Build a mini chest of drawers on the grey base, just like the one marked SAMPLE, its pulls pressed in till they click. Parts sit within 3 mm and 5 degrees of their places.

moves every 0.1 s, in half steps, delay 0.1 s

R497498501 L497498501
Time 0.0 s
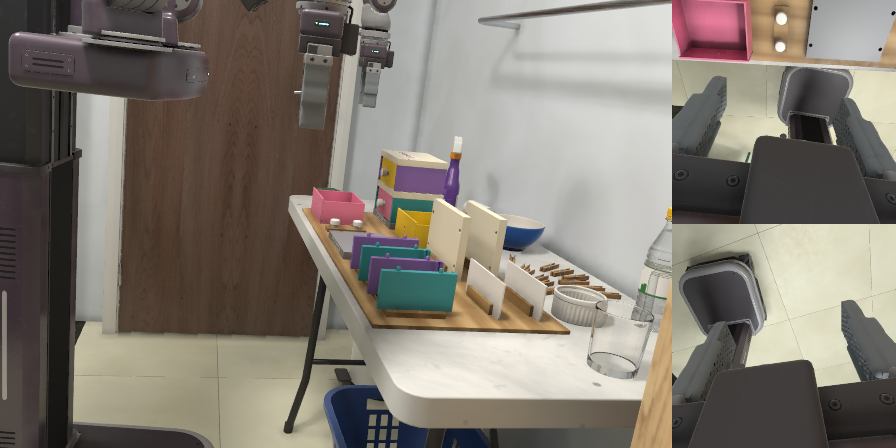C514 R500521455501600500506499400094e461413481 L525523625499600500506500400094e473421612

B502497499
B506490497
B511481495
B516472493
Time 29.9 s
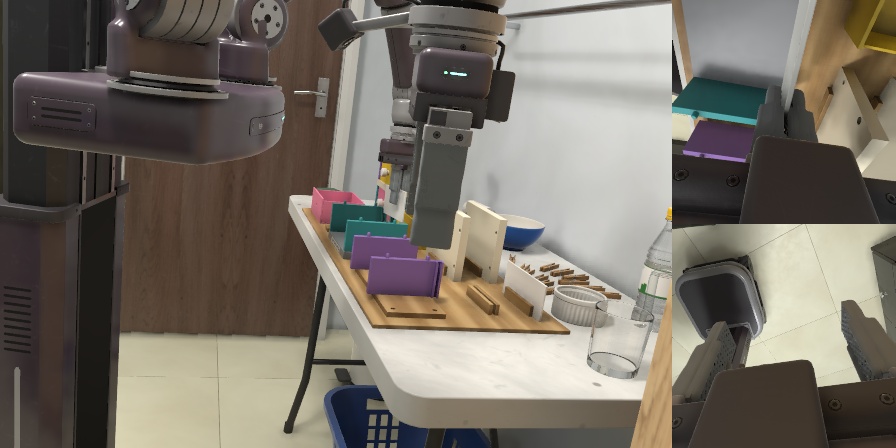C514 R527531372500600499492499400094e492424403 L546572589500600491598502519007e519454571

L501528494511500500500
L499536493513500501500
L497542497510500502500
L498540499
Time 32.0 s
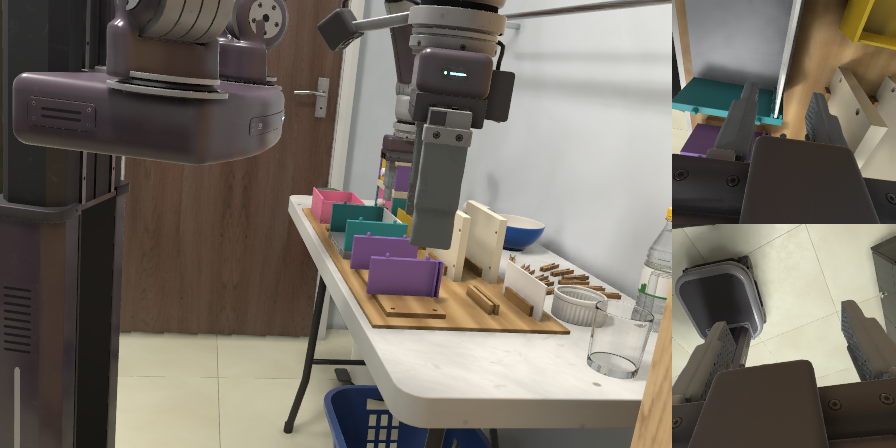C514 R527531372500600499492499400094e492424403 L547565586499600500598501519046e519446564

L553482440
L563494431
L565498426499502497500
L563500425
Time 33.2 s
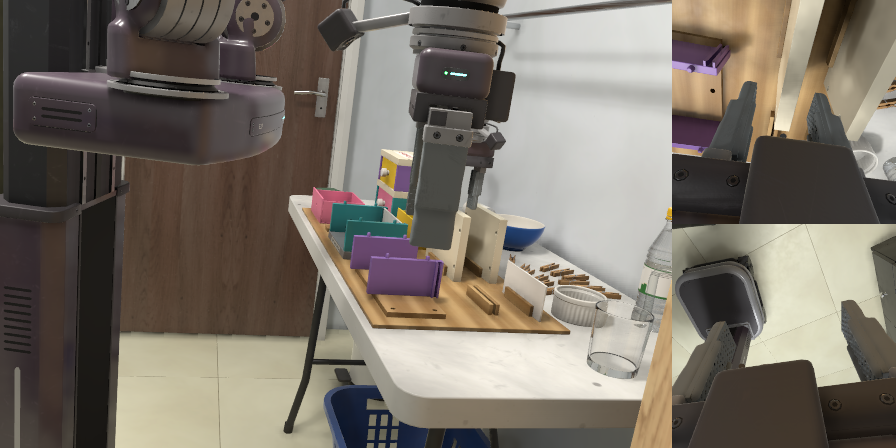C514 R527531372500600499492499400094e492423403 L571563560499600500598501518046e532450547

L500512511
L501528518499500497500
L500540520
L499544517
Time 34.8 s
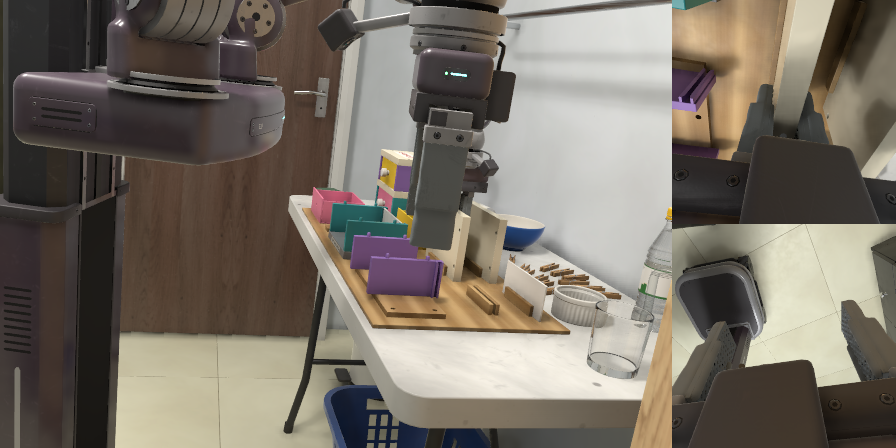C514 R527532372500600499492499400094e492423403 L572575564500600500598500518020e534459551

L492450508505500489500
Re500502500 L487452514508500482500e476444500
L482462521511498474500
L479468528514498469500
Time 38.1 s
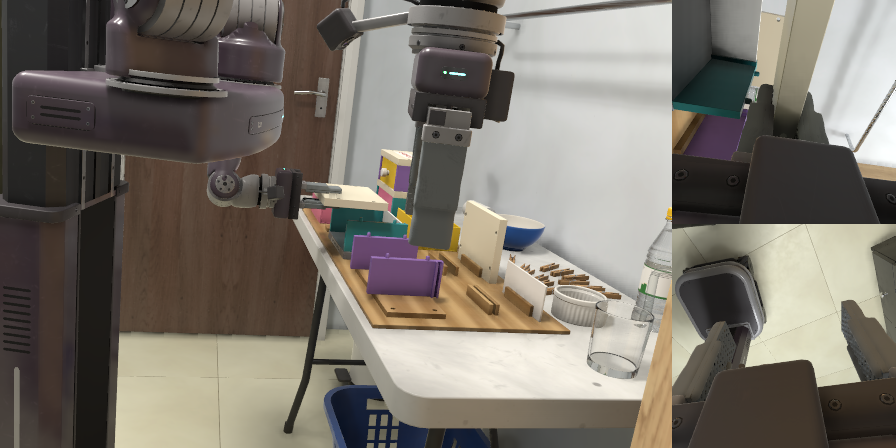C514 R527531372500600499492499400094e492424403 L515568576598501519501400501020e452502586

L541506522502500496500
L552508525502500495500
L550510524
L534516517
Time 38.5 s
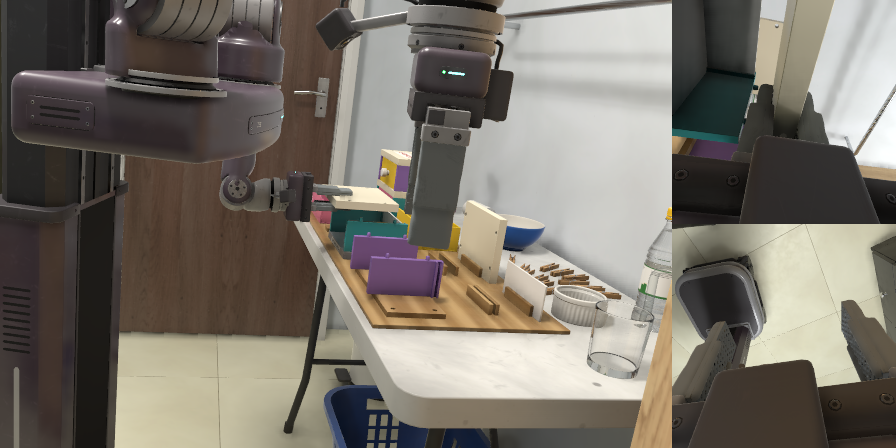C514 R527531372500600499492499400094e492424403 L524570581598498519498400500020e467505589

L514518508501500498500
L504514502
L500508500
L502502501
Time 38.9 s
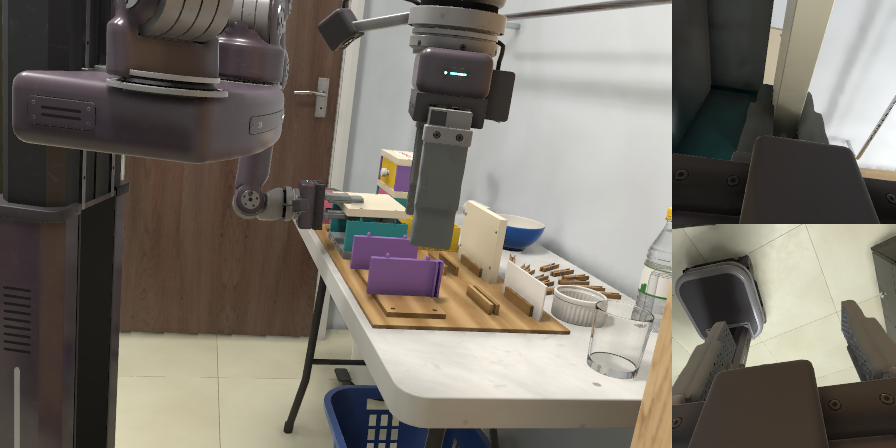C514 R527531372500600499492499400094e492424403 L527573583598497519497400500020e470509588

L504500500
L504500500
hold
L500500500500500500500
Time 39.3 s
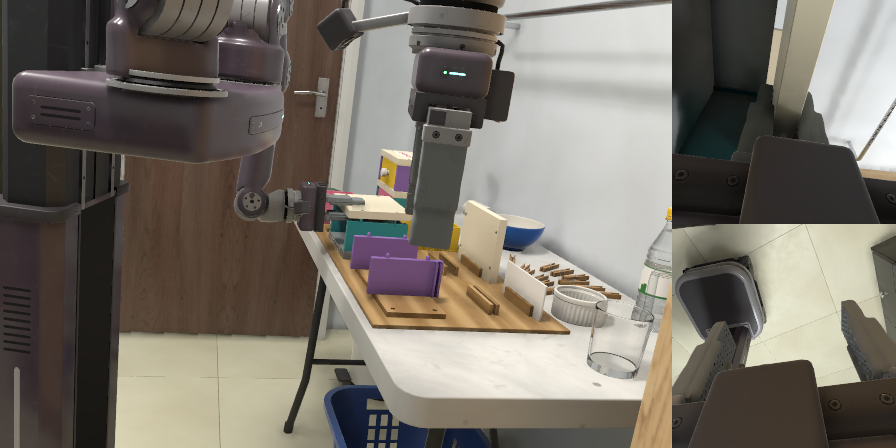C514 R527531372500600499492499400094e492424403 L528574583598497519497400500020e471509588

L498502499
L498504499501500503500
L497504501500500504500
L498502499
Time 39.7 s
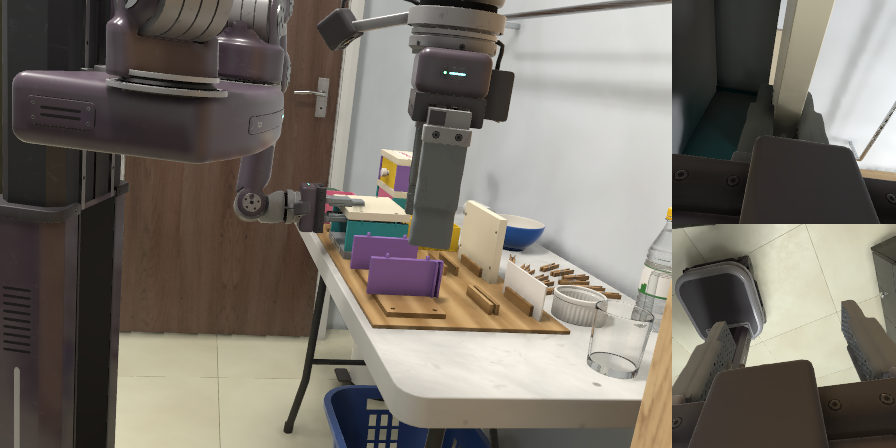C514 R527531372500600499492499400094e492424403 L528575583598499519499400500020e471509588

L500502500
hold
hold
hold
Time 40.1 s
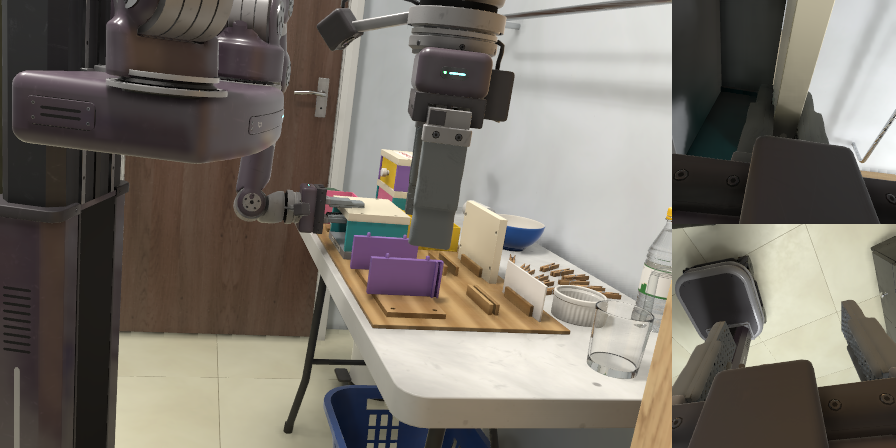C514 R527531372500600499492499400094e492424403 L528575583598500519500400500020e471509588

L498498499500500500516
hold
hold
hold
L486500496
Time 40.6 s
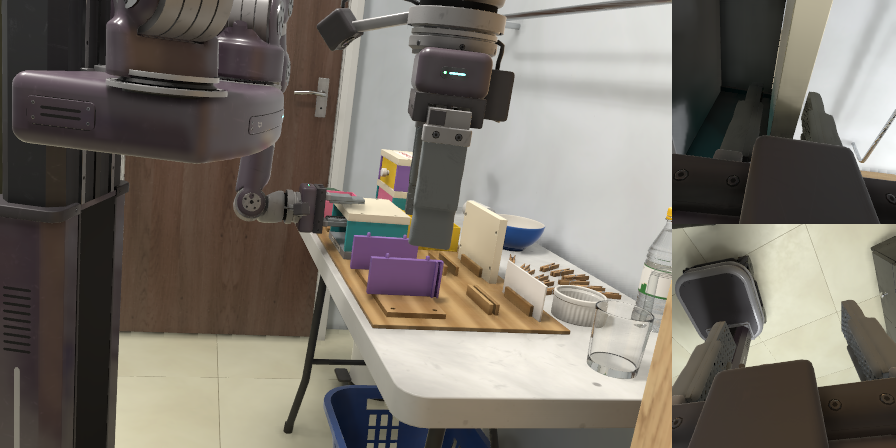C514 R527531372500600499492499400094e492424403 L528575583598500519500400500036e471509588

L464500493
L449496491
L446492489
L454472495
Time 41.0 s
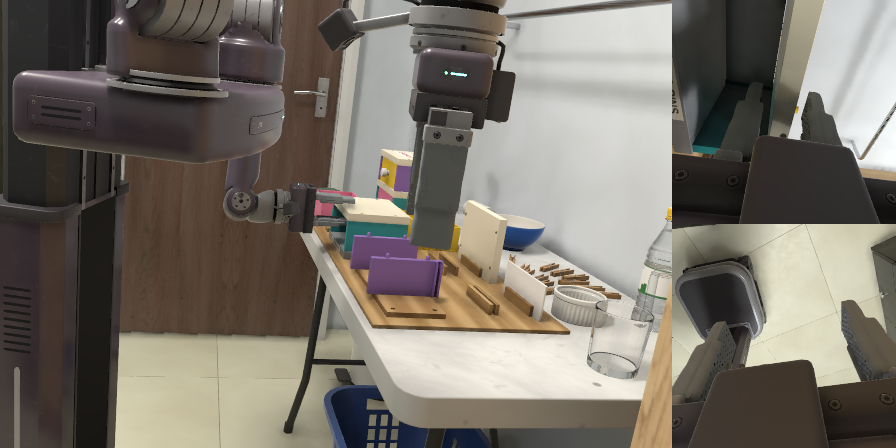C514 R527531372500600499492499400094e492424403 L520575581598500519500400500036e458509587

L473442506501500503500
L493432512503500508506
L508446512507498514500
L515466511513496521500
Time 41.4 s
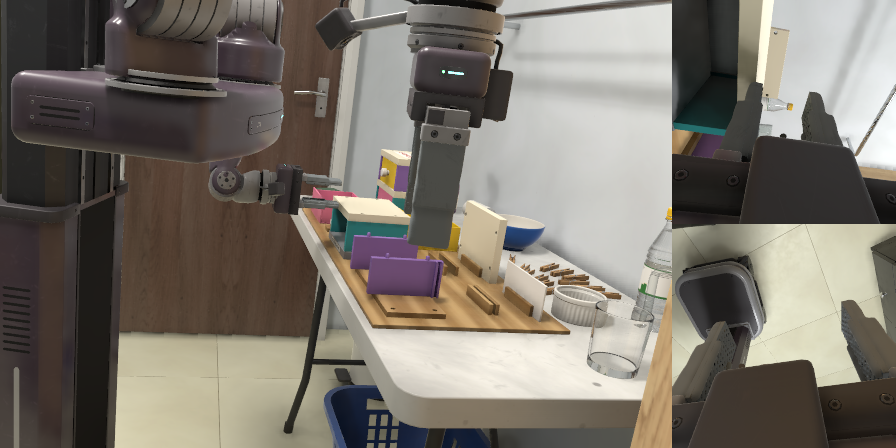C514 R527531372500600499492499400094e492424403 L515564583598504520504400498042e454493589

L518480510517496527500
L518488510517496531500
L518492510517496531500
L518492510517494531500
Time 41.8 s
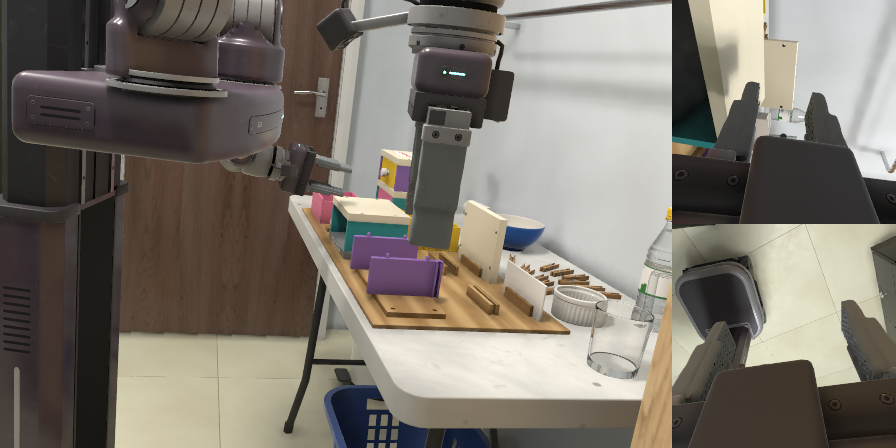C514 R527531372500600499492499400094e492424403 L519560585594523525526404487042e463479588

L517492512517494531500
L519490512517494531500
L518490510517494531500
L518490510517494531500
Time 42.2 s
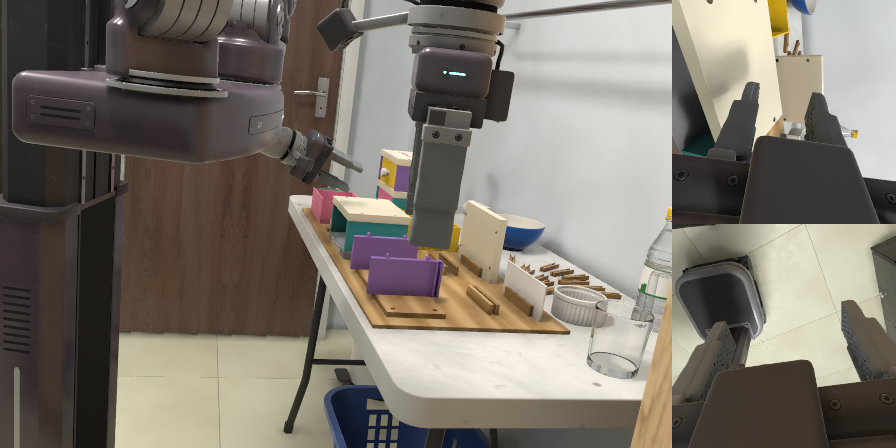C514 R527531372500600499492499400094e492424403 L523559588585541532549416477042e476467584

L517490512517494531500
L514490513517494531500
L514488513517494531500
L514488513517494531500
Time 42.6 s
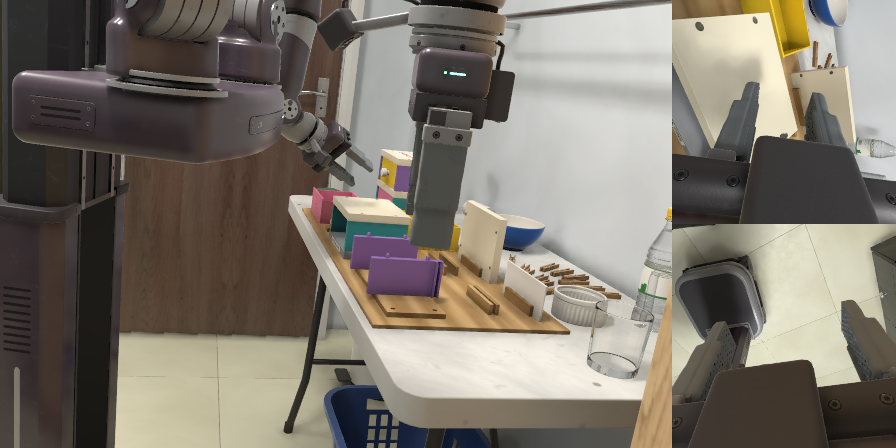C514 R527531372500600499492499400094e492424403 L526557590572556542569434470042e490456576

L514488513516494533500
L514490508515496531500
L514492504513500530500
L509498495509506530500
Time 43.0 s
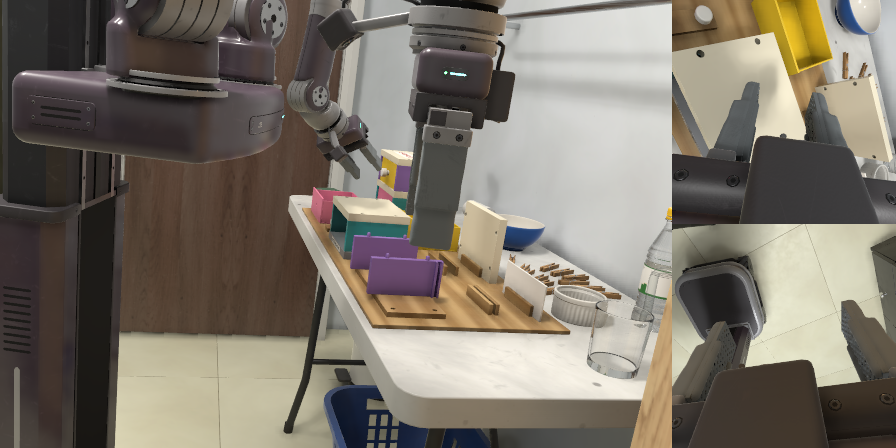C514 R527531372500600499492499400094e492424403 L530555593556565551583457465042e500447565

L505504483503514528500
L507508475500522526500
L504510471498524525500
L503512469495526526500
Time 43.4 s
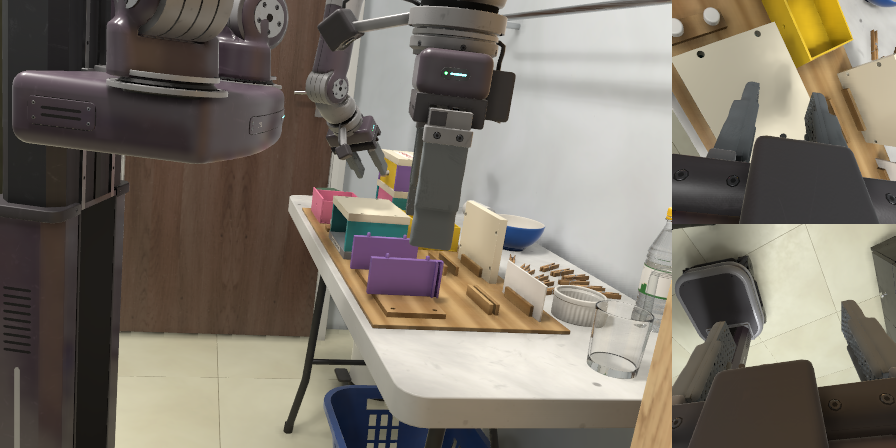C514 R527531372500600499492499400094e492424403 L531556589547575546585475453042e503443561

L504512467495526526500
L503512464493526525500
L503512464492526523500
L503512464492528523500
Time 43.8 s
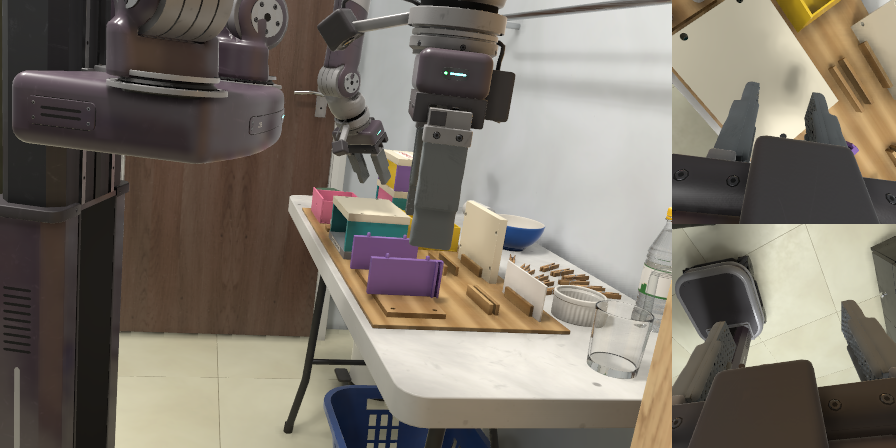C514 R527531372500600499492499400094e492424403 L532559581540585534577489438042e506440558

L503512464491528525500
L504512465491526525500
L503512464490526522500
L502512461488526523500
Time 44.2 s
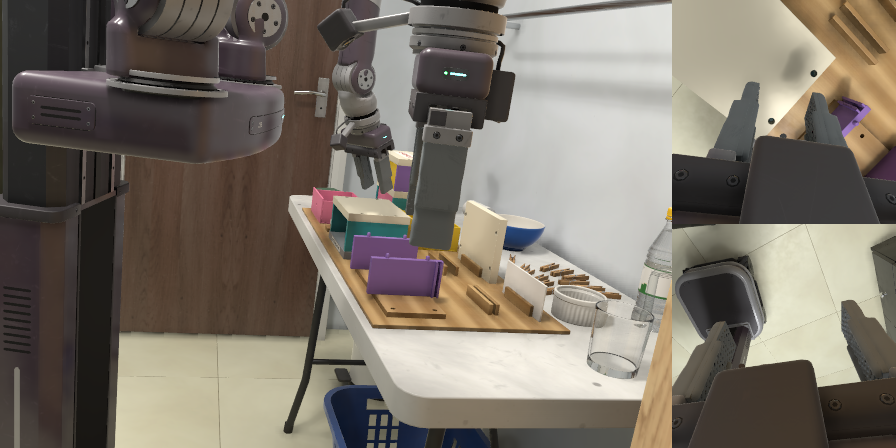C514 R527531372500600499492499400094e492424403 L533562573529593521564498423042e509439555

L502512461490526524500
L502512460490526524500
L502512460488524523500
L503512458487524525500
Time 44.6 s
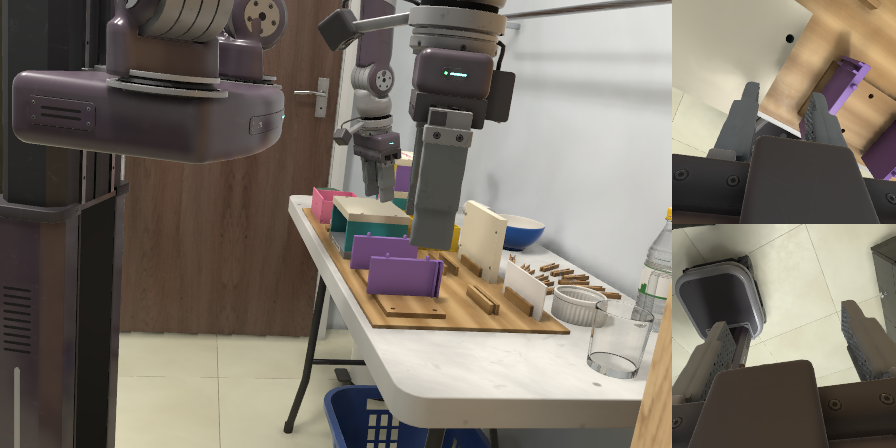C514 R527531372500600499492499400094e492424403 L534565564514599509548501412042e514440552

Re500502500 L503512458487524525500e538510488
Re500504500 L501512457488522527500e541514485
L501512457488520527500
L499514458488520527500
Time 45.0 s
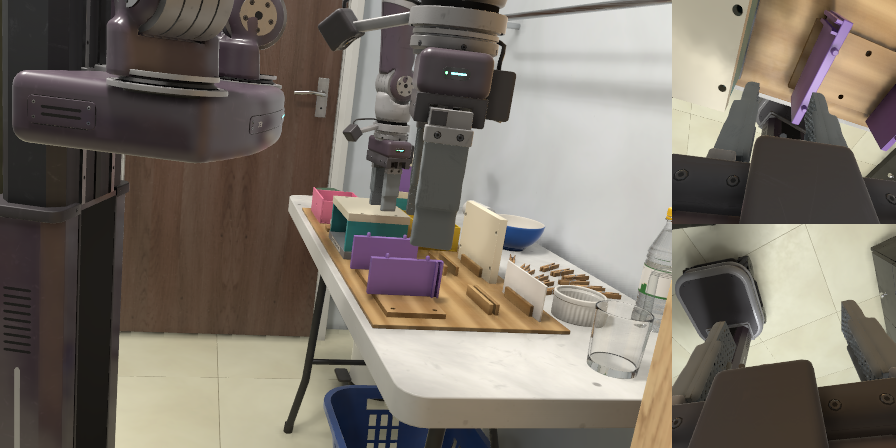C514 R527532372500600500492500400094e492424404 L535568555495600499531500405042e523443549

L500516461491520526500
L498522469493514525500
L496528483497508521500
L495524496499504513500
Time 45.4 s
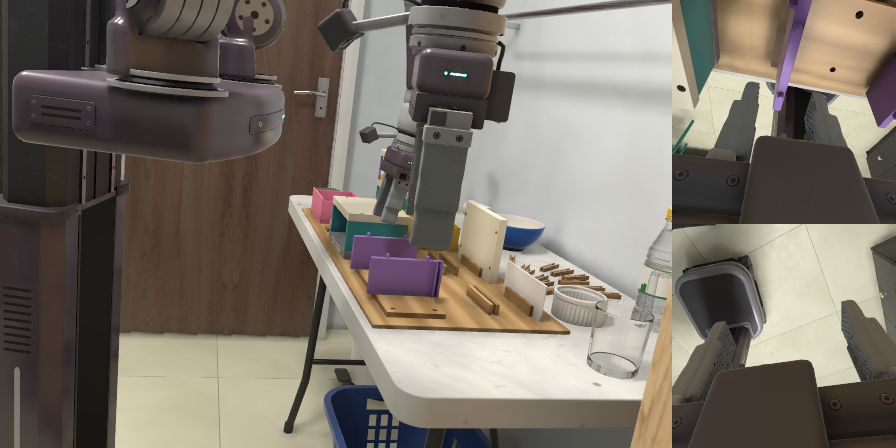C514 R527532371500600499492500400094e491424404 L535572548474596495519500402042e531451545

L497512501499500506500
hold
hold
hold
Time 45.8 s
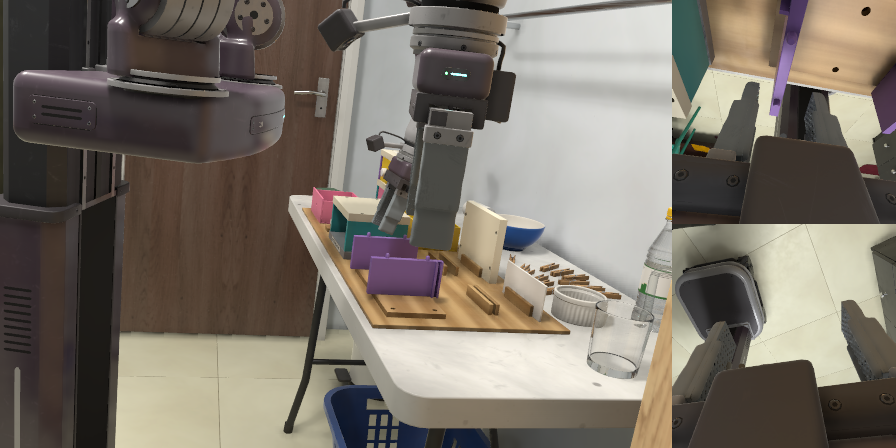C514 R527531372500600499492500400094e491424404 L535575547470595495519500402042e532454545

L495514502
L490530502498502499500
L489540504
L489546504
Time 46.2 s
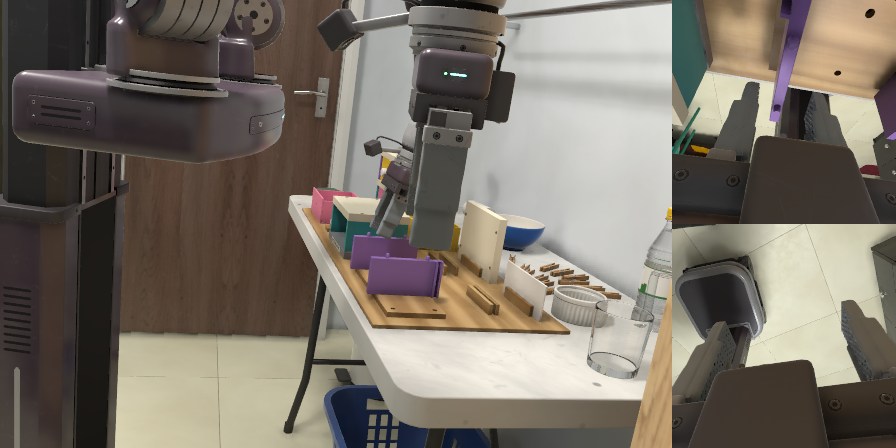C514 R527532372500600500492500400094e491424404 L533579548470595494518500402042e534459546

L495540502500500500500
L497530501
L498516499
hold
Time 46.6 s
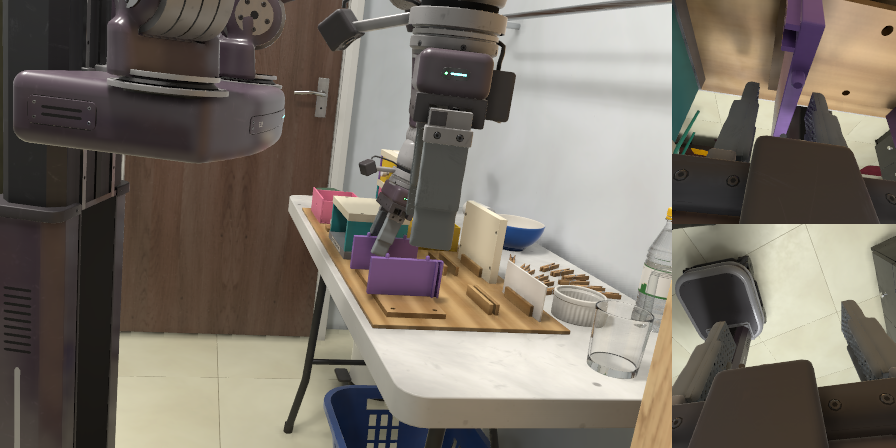C514 R527532372500600499492500400094e491424404 L532588548469595494518499402042e536465547

hold
L497498501500500500460
L499498502500500500460
L500498500498500499469
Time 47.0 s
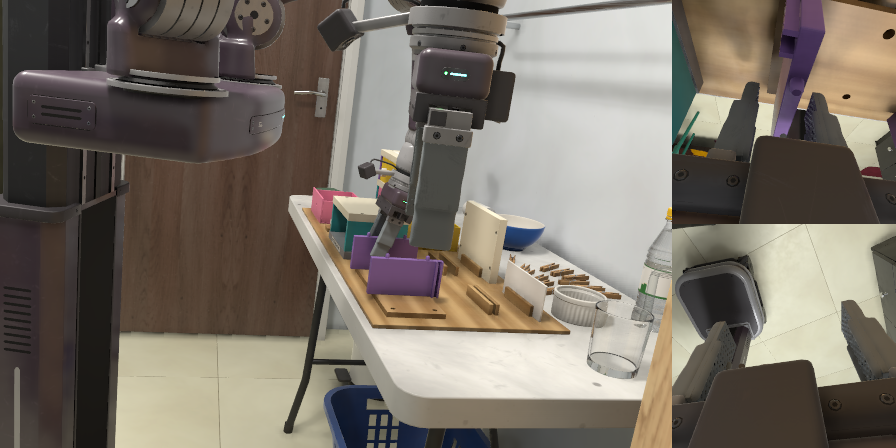C514 R527531372500600500492500400094e491424404 L532588548469595494518500402016e536465547

hold
L497496501500500500500
L497486501
L498470499
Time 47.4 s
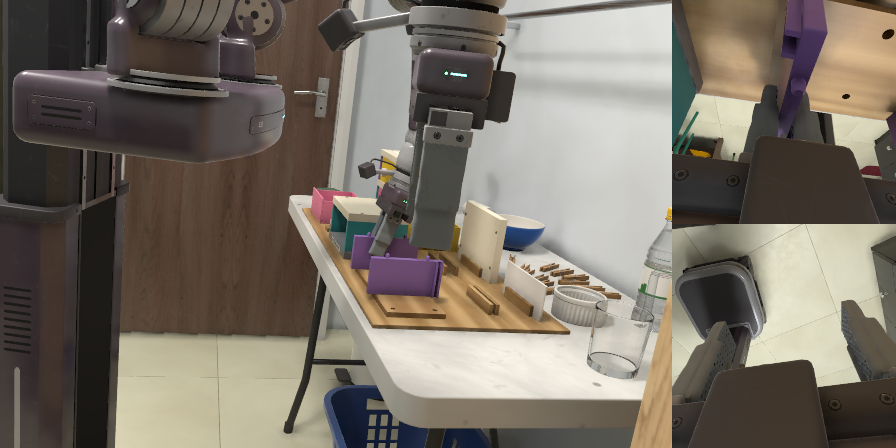C514 R527532372500600499492500400094e491424404 L532587548469595494518499402014e535464547

L500450500
L499432502
L499416502
L498408504
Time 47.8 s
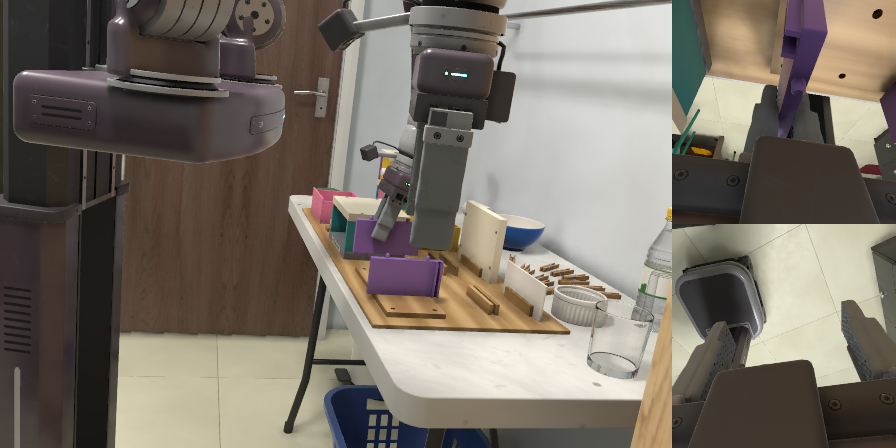C514 R527532372500600499492499400094e491424404 L533575548470595494518499402014e530451546

L496416514
L494430528
L490454552
L489474574
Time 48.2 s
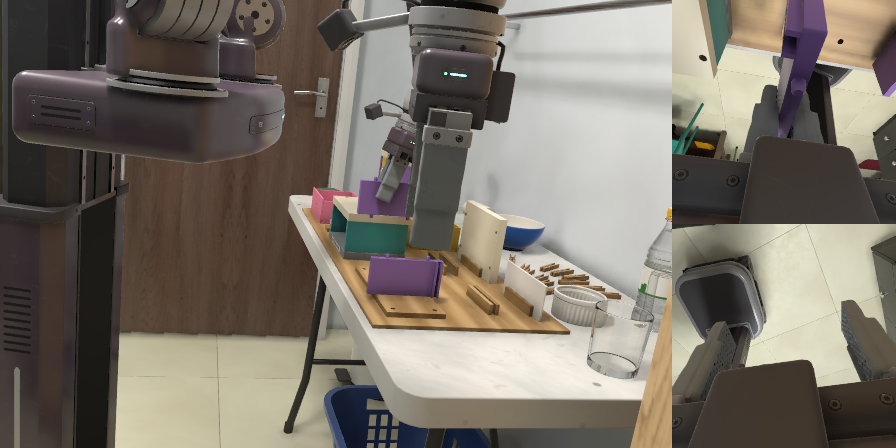C514 R527532371500600500492500400094e491424404 L532558553470595493518499402014e522440548

L488494582
L487508579502498501500
L491520555
L495528526
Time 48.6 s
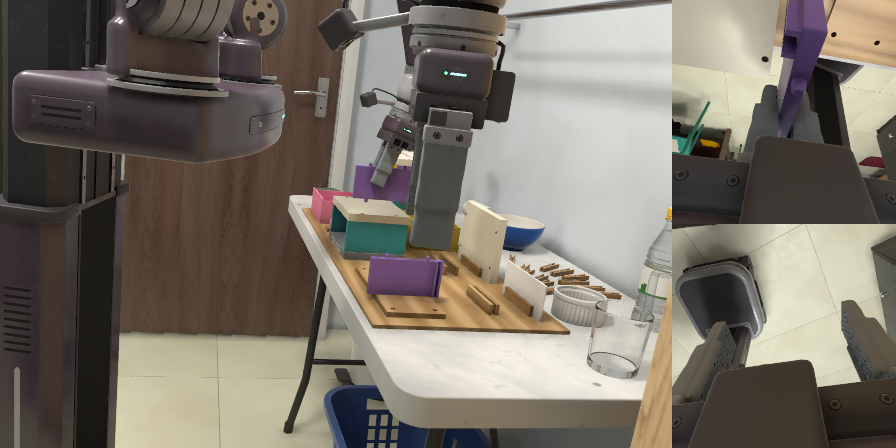C514 R527531372500600500492500400094e491424404 L530558569470595492519498402014e520442558

L497520507
hold
hold
hold
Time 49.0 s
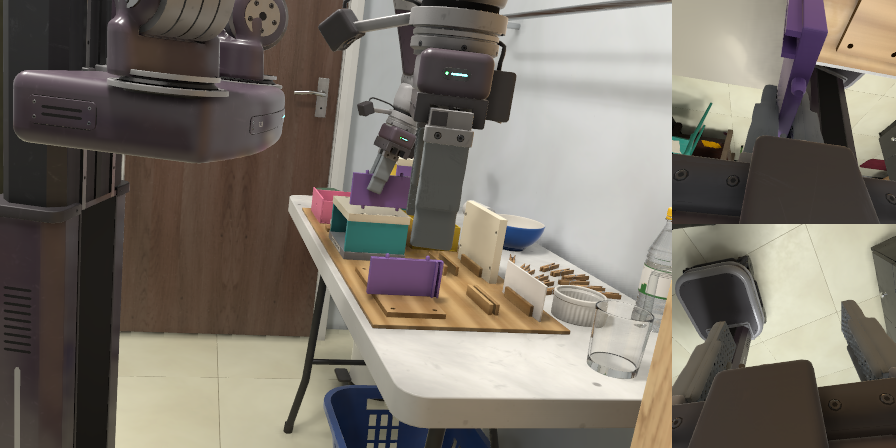C514 R527532372500600499492500400094e491424404 L530562571469595493519499402014e521444559

L500504500
L502508501
L500508500
L498508499
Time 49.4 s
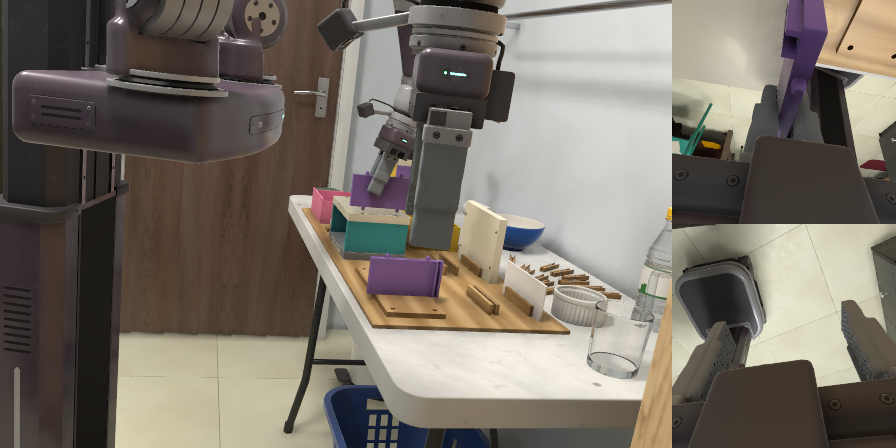C514 R527531372500600499492499400094e491424404 L530563571469595493519499402014e522446559

L498508499
L498508499
L498508499
L498508499
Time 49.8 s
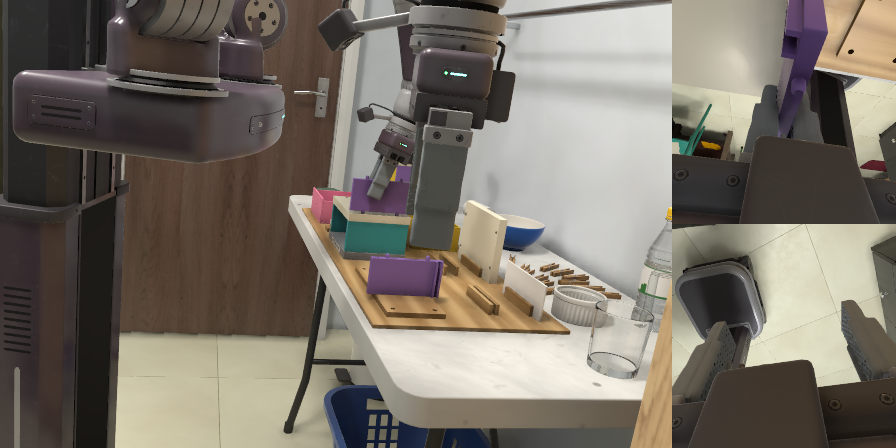C514 R527531372500600499492500400094e491424404 L530565571469595493519499402014e523447559

hold
hold
L497500501500500500516
hold
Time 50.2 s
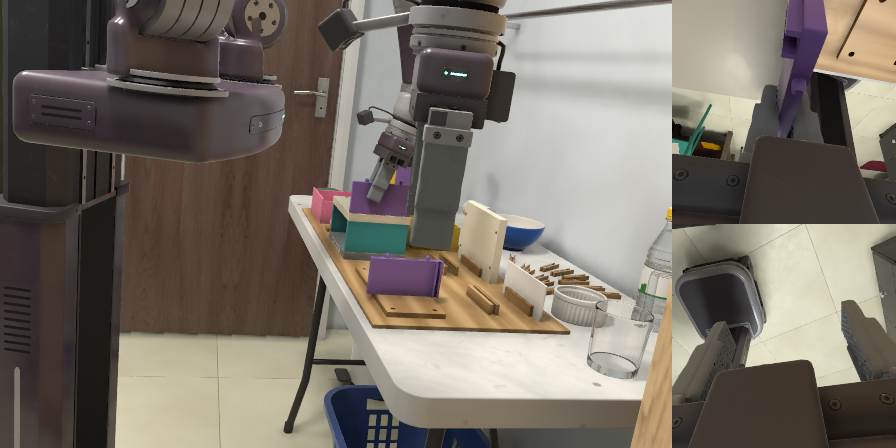C514 R527531372500600499492499400094e491424404 L530566571469595493519499402014e523448560

hold
L500498500
L500494500
L498472499
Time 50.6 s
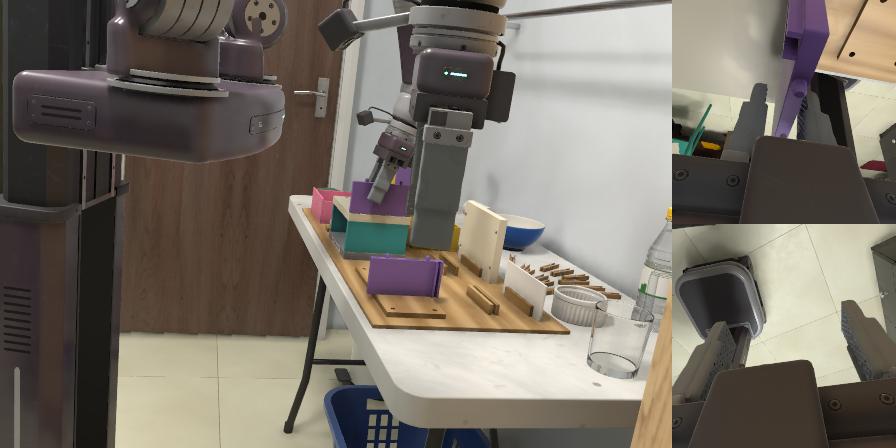C514 R527531372500600499492499400094e491424404 L530566571469595493519499402030e523448560

L498450495500500500512
L501442478
L505448459
L511468430
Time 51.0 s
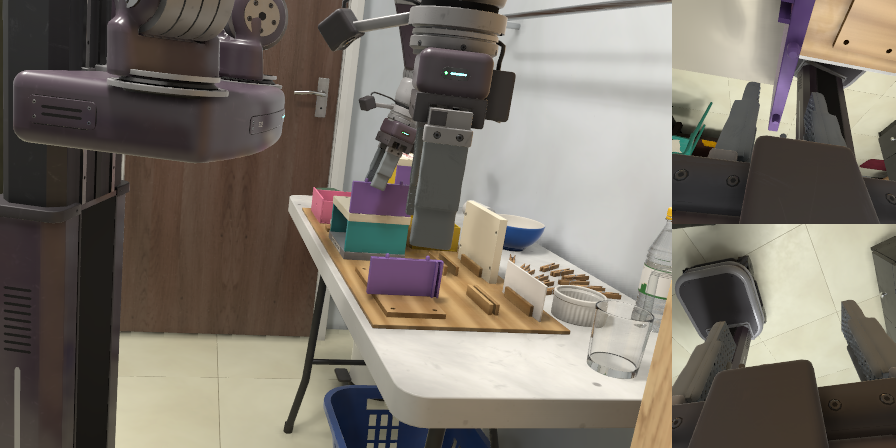C514 R527531372500600499492499400094e491424404 L530556568470595494519499402042e519439554

L514488408
L514496399
L514498399
L514500399
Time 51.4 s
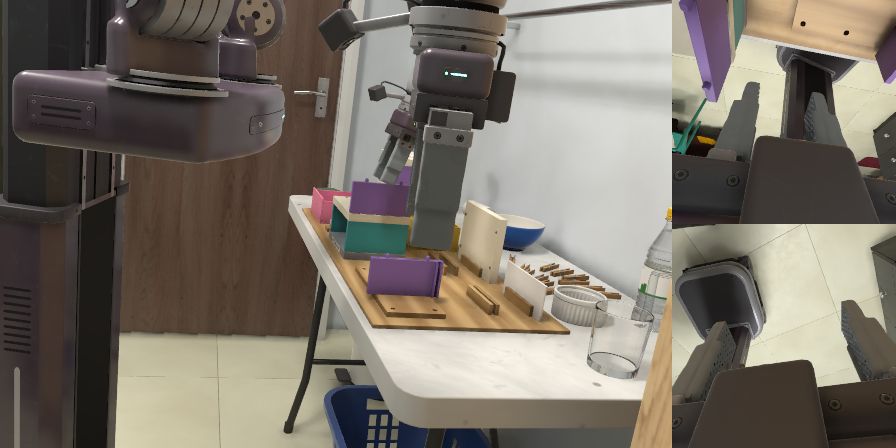C514 R527532372500600499492499400094e492424404 L534553548469595495518500402042e522436540

L512500398497500501500
L513500396
L514504403
L511520420
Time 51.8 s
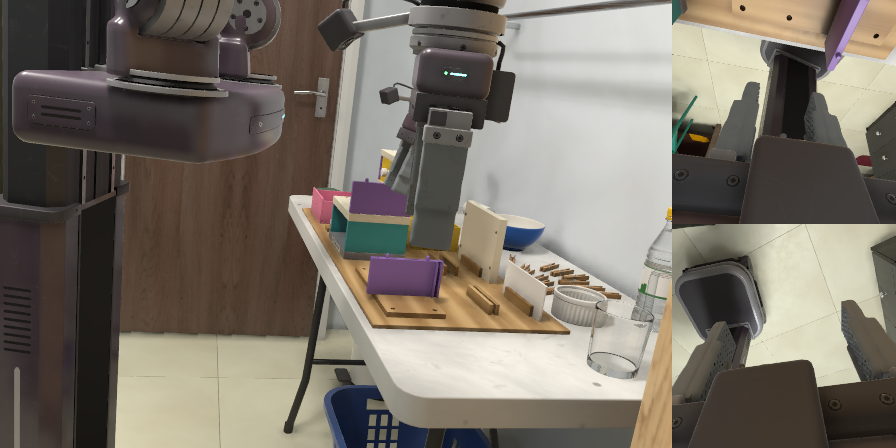C514 R527532371500600499492499400094e491424404 L537553526468595495518501402042e524437526

L507542440
L503568464
L502582486
L500574496
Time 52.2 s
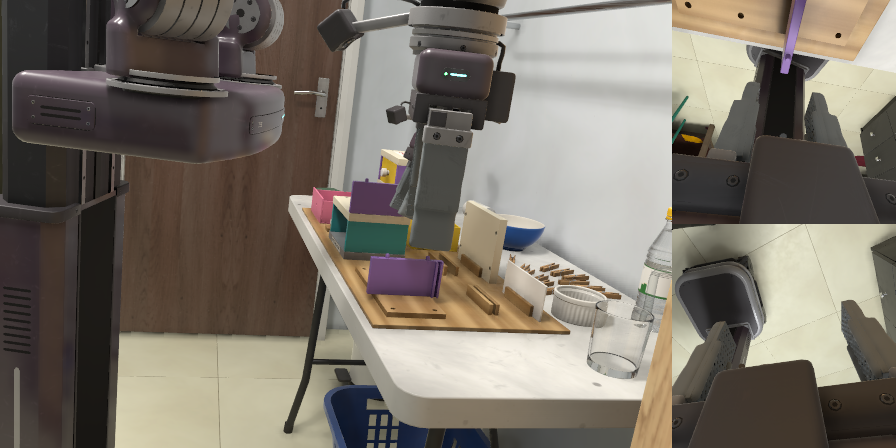C514 R527532371500600500492500400094e491424404 L539564515468595495518501402042e531448520

L497556501
L497530501
L497510501
hold
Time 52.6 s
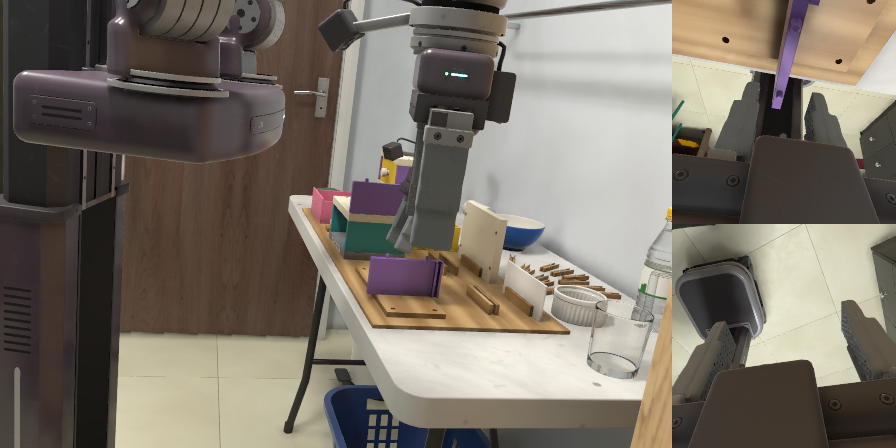C514 R527532371500600500492500400094e491424404 L539574514468595494518500402042e535454520

hold
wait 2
L499498502
L498498504
hold
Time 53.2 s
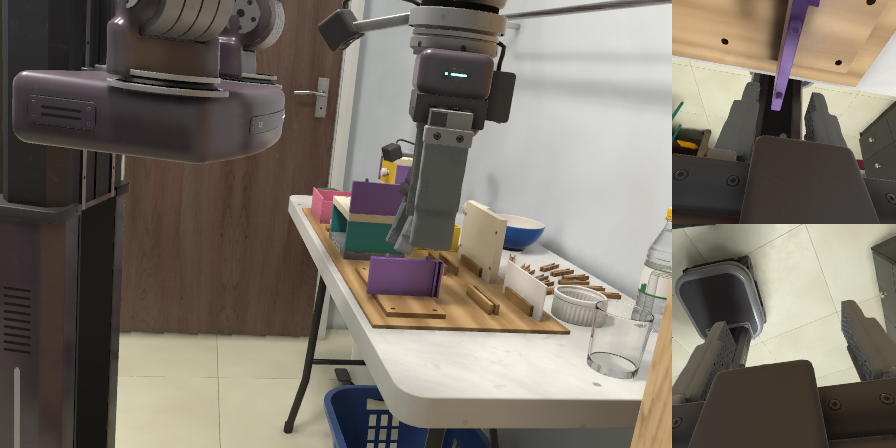C514 R527532371500600500492500400094e491424404 L539574514469595494518500402042e535454520

hold
hold
L499516502500502500500
L498534504
L500542504
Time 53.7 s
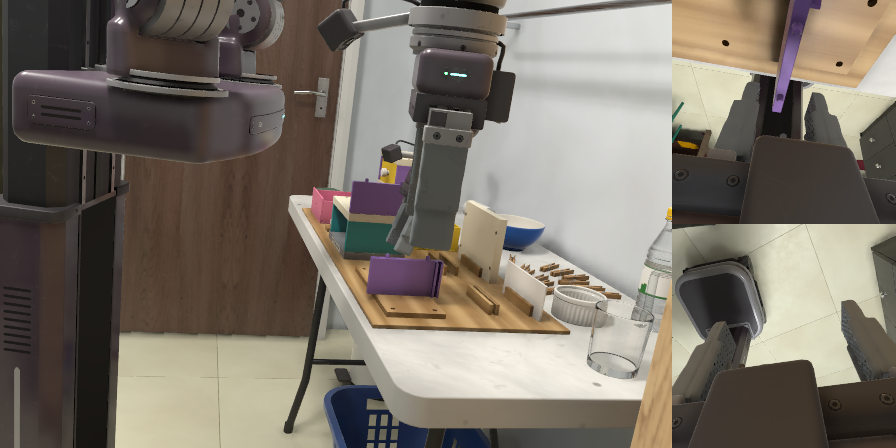C514 R527532371500600500492500400094e491424404 L539577515468595494518500402042e536458520

L498546504499500497500
L499542502
L499532502
L497516501500500500500
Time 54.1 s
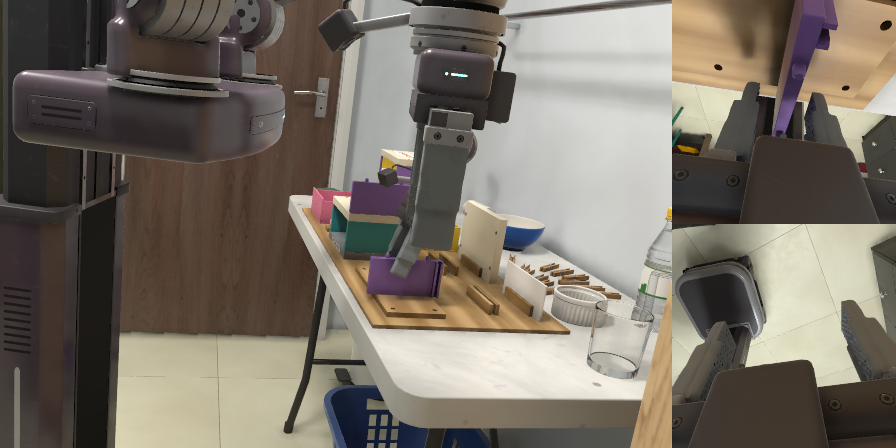C514 R527532371500600500492500400094e491424404 L539587515469595494517499402042e539466520

hold
hold
L497498501500500500460
L497500501500500500460
